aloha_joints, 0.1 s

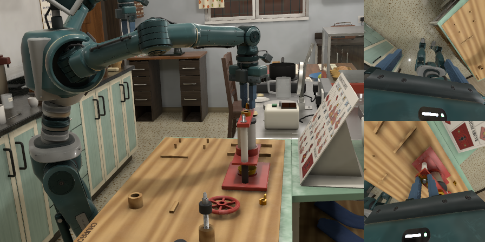R joints 118 53 -125 70 -70 84 163, 530 -427 1108, 0 0 -100, 47 -88 0, 17. L joints 143 43 -103 114 -45 98 -111, 316 157 1295, 0 0 -100, 0 -100 0, 110. Torso joints 484. Base. Camera -119 -1615 1442, 33 91 -27, 93 -35 -6
[2.497, 0.757, -1.790, 1.982, -0.793, 1.709, -1.935, 1.00, 2.051, 0.924, -2.188, 1.224, -1.227, 1.466, 2.844, 0.15, 0.484, 0.000, 0.000, 0.000]

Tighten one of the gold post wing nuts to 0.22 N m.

[2.498, 0.757, -1.790, 1.983, -0.793, 1.708, -1.934, 1.00, 2.054, 0.929, -2.189, 1.229, -1.230, 1.466, 2.846, 0.08, 0.484, 0.000, 0.000, 0.000]
